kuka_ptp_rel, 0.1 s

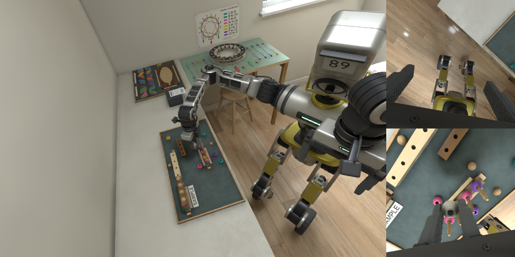R joints 115 77 -115 107 -85 88 -88, 394 -389 145, 1 0 -100, -89 -45 -1, 24. L joints 157 20 -126 77 -31 103 -137, 382 130 467, 0 0 -100, 0 -100 0, 110. Torso joints 381. Base. Camera 719 132 891, -38 -58 -72, -73 66 -15

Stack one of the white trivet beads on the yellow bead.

R: PTP_REL {A1 -0.02, A2 0.45, A3 0.56, A4 2.03, A5 -0.17, A6 0.19, A7 8.42}
R: GRIP(16.6)
